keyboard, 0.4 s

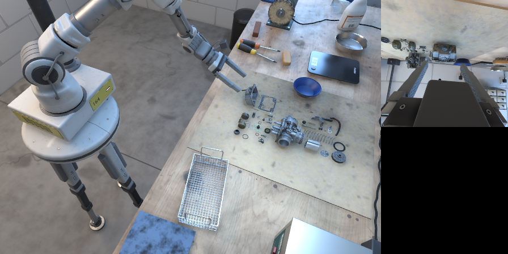R 197 716 759, 79 53 -31, 36 0 93, 80. Camera 1699, 0 80 60, 100 0 0

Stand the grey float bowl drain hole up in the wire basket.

> d20 f33 s10 k3 q1 l8
